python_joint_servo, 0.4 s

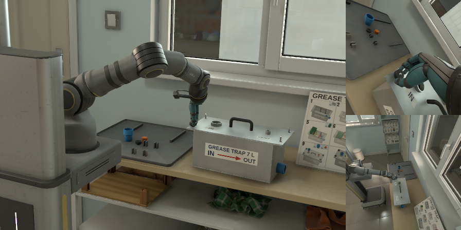R joints 85 59 67 95 -36 36 -37, 498 -221 170, -1 -1 -100, 94 34 -1, 22, tips 12 23 104, 18 58 105, 3 58 105. Torso joints 576. Base. Camera -1105 -834 692, 88 38 -28, 41 -91 3
arm.servo_j([1.480, 1.034, 1.173, 1.660, -0.630, 0.622, -0.650])
arm.gripper.move(0.022)
arm.move_thumb(0.012, 0.023, 0.104)
arm.move_index(0.018, 0.058, 0.105)
arm.move_middle(0.003, 0.058, 0.105)
torso.move(0.576)
base.move(0.000, 0.000, 0.000)

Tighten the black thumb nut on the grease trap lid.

arm.servo_j([0.904, 0.499, 0.451, 1.914, -0.700, 0.172, 0.476])
arm.gripper.move(0.005)
arm.move_thumb(0.015, 0.038, 0.100)
arm.move_index(0.017, 0.048, 0.103)
arm.move_middle(0.004, 0.055, 0.104)
